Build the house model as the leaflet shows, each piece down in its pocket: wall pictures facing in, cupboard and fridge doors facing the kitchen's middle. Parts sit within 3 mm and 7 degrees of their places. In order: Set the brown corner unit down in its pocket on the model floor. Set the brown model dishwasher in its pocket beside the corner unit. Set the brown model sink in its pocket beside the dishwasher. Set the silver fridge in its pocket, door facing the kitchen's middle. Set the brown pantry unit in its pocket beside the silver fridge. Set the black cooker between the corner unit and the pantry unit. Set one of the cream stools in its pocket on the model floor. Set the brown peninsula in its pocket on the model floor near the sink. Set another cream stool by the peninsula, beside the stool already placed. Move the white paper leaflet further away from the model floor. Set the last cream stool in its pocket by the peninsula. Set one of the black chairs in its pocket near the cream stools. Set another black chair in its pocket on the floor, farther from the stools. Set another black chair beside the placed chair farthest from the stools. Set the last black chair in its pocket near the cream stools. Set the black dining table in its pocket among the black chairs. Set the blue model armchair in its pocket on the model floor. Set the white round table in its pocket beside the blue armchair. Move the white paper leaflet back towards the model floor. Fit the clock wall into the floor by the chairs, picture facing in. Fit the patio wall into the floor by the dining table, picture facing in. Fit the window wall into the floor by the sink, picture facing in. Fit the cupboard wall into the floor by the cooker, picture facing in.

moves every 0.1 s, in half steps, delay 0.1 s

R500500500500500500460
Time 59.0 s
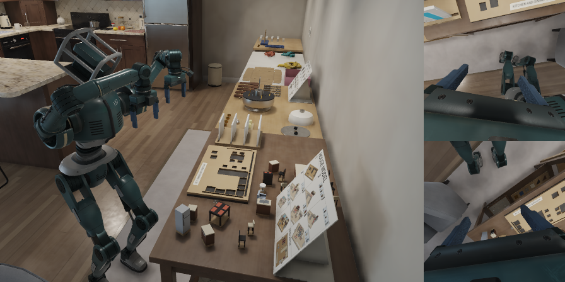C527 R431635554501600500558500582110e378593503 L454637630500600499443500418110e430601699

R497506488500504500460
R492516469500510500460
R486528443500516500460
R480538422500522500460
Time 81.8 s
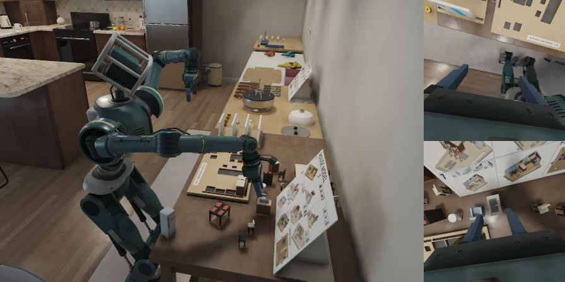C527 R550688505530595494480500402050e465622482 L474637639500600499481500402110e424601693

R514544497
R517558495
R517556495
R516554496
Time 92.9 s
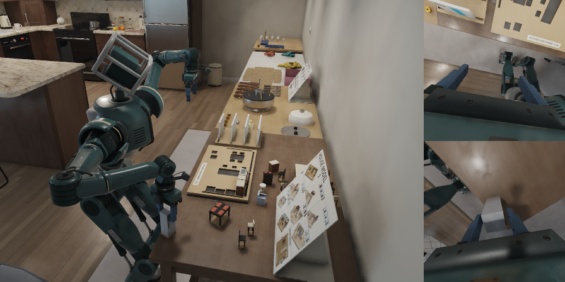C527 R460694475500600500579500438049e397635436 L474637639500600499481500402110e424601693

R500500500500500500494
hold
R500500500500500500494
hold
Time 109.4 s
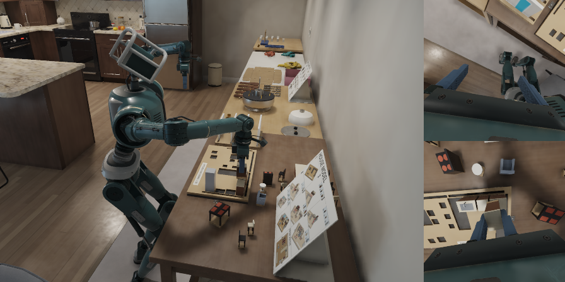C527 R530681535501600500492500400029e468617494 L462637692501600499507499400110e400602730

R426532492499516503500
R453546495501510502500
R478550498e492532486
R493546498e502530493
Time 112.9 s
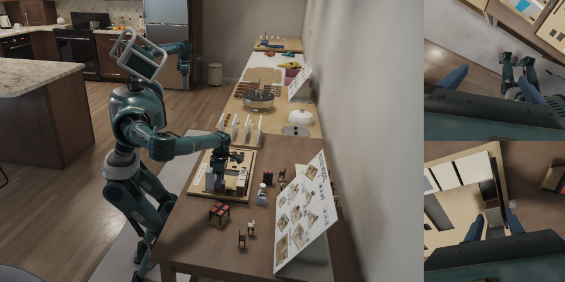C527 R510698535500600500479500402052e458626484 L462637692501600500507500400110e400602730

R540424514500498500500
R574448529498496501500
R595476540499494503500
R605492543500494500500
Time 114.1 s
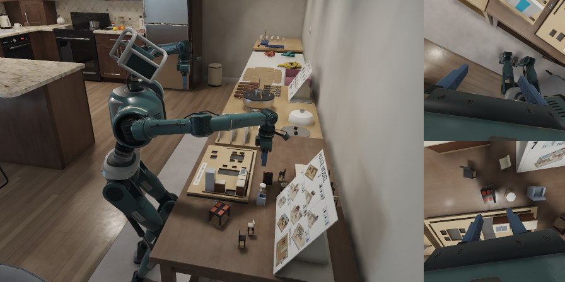C527 R559682554499600500488500401052e492625528 L462637692501600500507500400110e400602730

R517528504
R506514500
hold
hold
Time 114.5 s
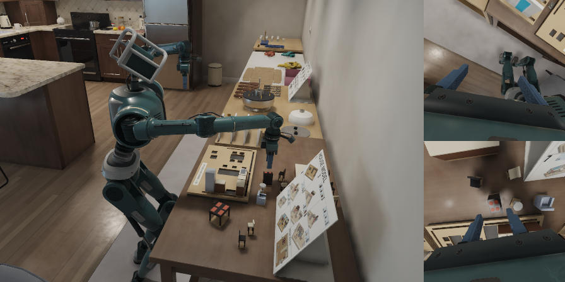C527 R566687557500600500490500401052e494629535 L462637692501600500507500400110e400602730

hold
R501516497
R501534497
R501546497
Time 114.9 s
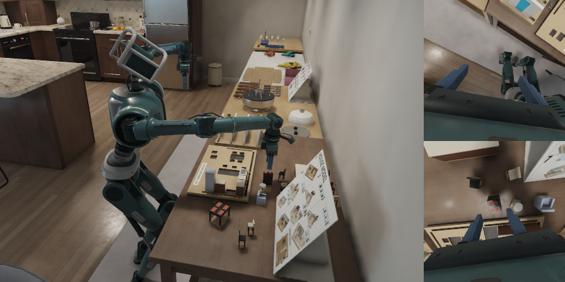C527 R566689556500600500490500401052e494630535 L462637692501600500507500400110e400602730

R501546497
R501546497
R500546500
R501542502
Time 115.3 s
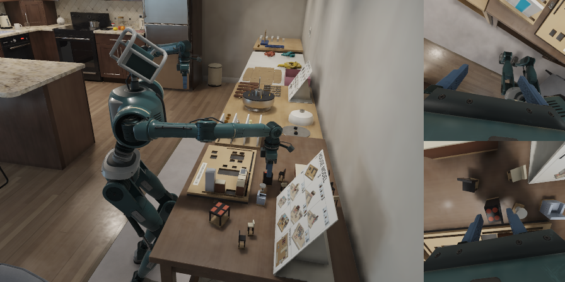C527 R566699556500600500490500401052e495635535 L462637692501600500507500400110e400602730

R500536500
R500522500
hold
hold
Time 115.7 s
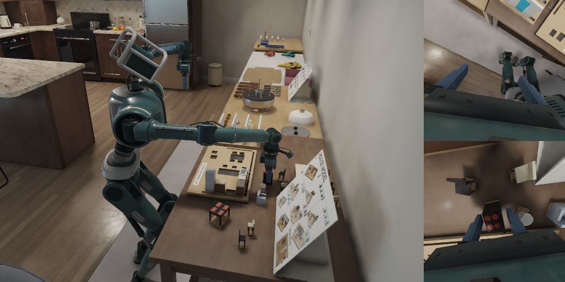C527 R566705556500600500490500401052e495638535 L462637692501600500507500400110e400602730

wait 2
R500500500500500500494
hold
R500500500500500500494
hold
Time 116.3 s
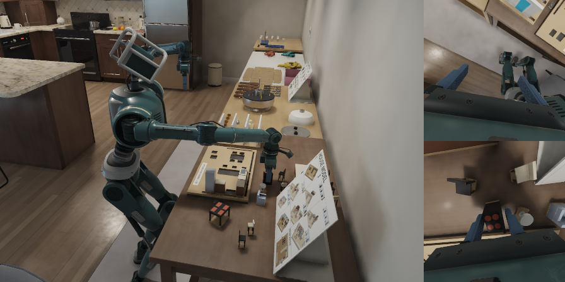C527 R566705556500600500490500401046e495638535 L462637692501600500507500400110e400602730

R500500500500500500494
hold
R500500500500500500494
hold
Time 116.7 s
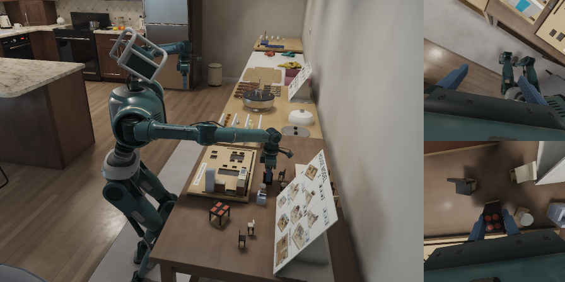C527 R566705556500600500490500401036e495638535 L462637692501600500507500400110e400602730

hold
hold
R500476500500500500494
R499450498
R497424497e494452491
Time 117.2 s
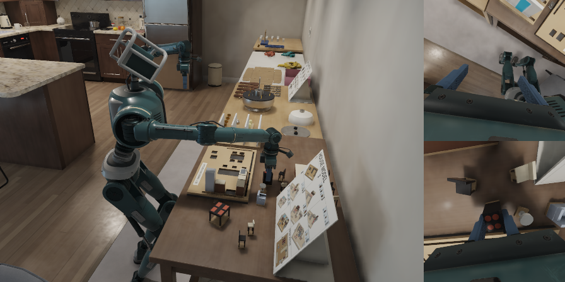C527 R566704556500600500490500400034e495638535 L462637692501600500507500400110e400602730

R487414494500502500500
R465424482498504501500
R437444467
R415466454501504502500
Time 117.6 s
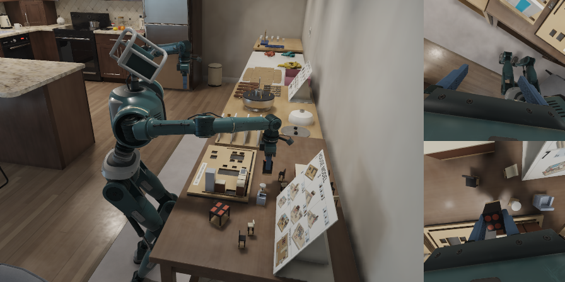C527 R564689555500600500489500401034e492627529 L462637692501600500507499400110e400602730

R402482448501506502500
R397494446501508502500
R396496448501508502500
R400496449501506502500
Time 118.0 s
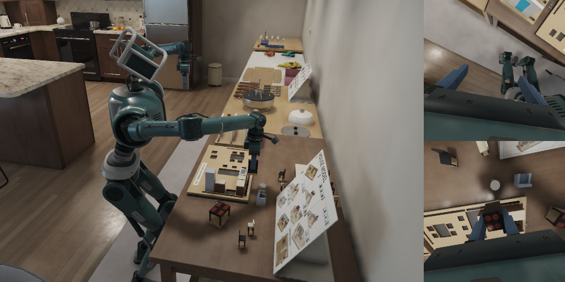C527 R546682546501600500485500401034e480619506 L462637692501600499507499400110e400602730

R408498452501506502500
R432508462e446504450
R456518476499504503500
R479516489
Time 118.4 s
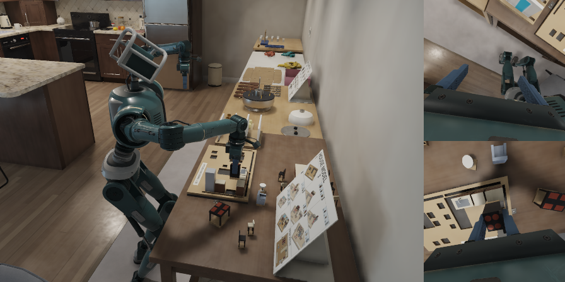C527 R525682535500600500481500402034e465620491 L462637692501600500507499400110e400602730

hold
hold
hold
hold
R501516497
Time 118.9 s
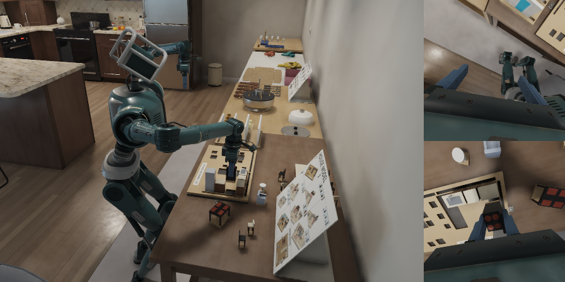C527 R522684534499600500480500402034e463621489 L462637692501600500507500400110e400602730

R501532497
R499542498
R500544500499500498500
R500542500
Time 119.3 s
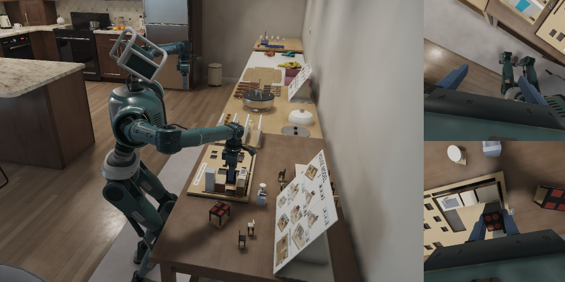C527 R522690533499600500480500402034e464622489 L462637692501600500507500400110e400602730

R500536500
R500522500
hold
hold
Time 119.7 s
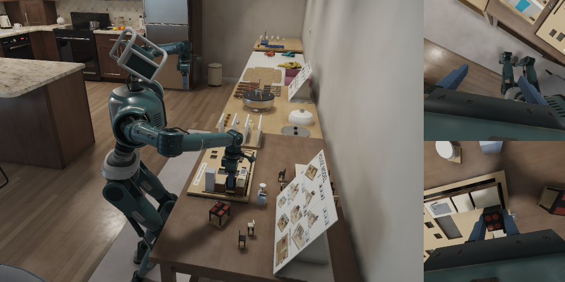C527 R522697533500600499480499402034e465625489 L462637692501600500507500400110e400602730

hold
hold
R500506500
R501512502
R501514502498500501500
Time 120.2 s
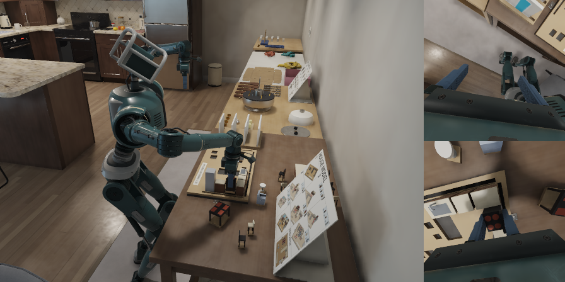C527 R522698533500600500480500402034e465625489 L462637692501600500507500400110e400602730

R500512500
R500514500
R499520498
hold
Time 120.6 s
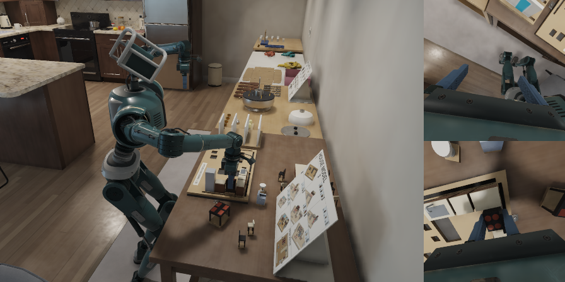C527 R522700534500600499480499402034e466626489 L461637692501600500507499400110e400601730

hold
R500502500
R500502500
hold
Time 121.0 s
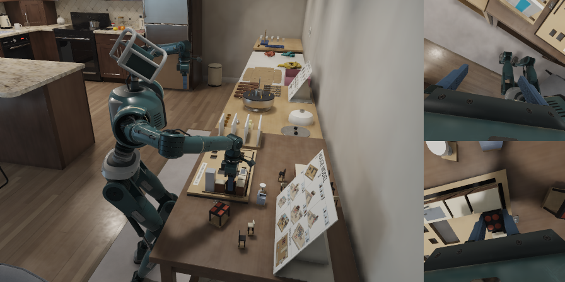C527 R522702533500600499480499402034e466627490 L462637692501600500507499400110e400602730

hold
R500502500500500500512
hold
hold
hold
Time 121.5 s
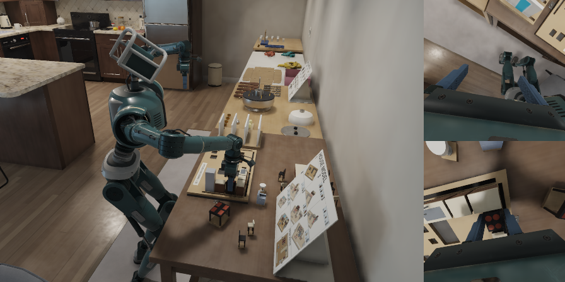C527 R522702534500600499480499402046e466627490 L462637692501600500507500400110e400602730

hold
hold
R500478500
R500452500
R501428502e488472498
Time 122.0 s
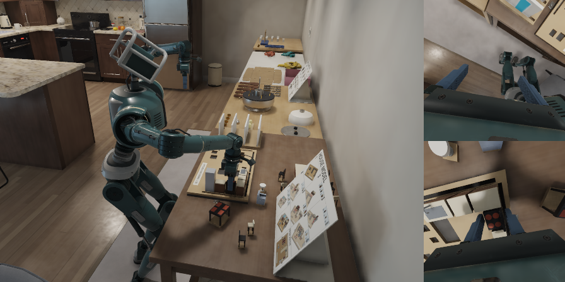C527 R522699533500600499480499402046e466626489 L462637692501600500507500400110e400602730

R502418495e489470500
R513432461500496500500e479482489
R521456423500492500500
R527480399500488500500
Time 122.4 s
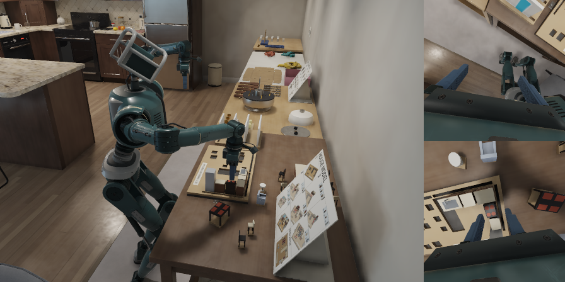C527 R524685528500600499481499402046e463621488 L462637692501600499507499400110e400601730

R530494391500486500500
R530500390500488500500
R530500390500488500500
R532500389500486500500e503504501
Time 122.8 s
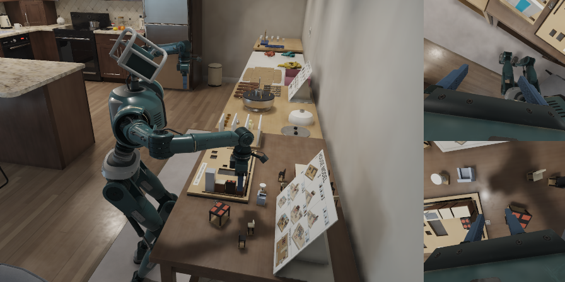C527 R529683508500600499489499401046e458624485 L462637692501600500507499400110e400602730

R532502389500486500500e507502506
R530502396499488498500e514504509
R525506406499488498500
R519514433
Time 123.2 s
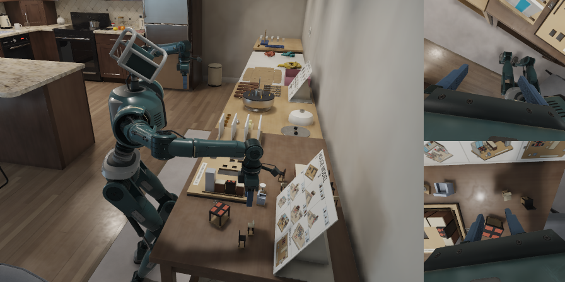C527 R535683482500600500500500400046e460625485 L462637692501600500507500400110e400601730

R513522461499494498500
R509518484
hold
R500500500
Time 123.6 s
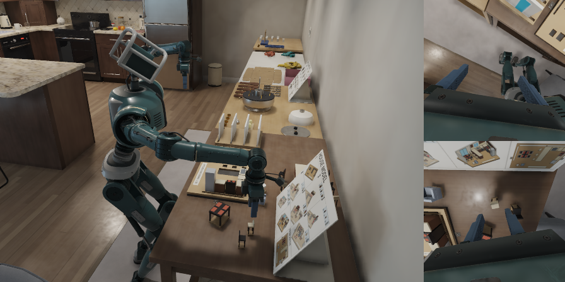C527 R537687475500600500503500400046e463628487 L462637692501600500507500400110e400602730

hold
hold
hold
R500522500500502500494
R500546500
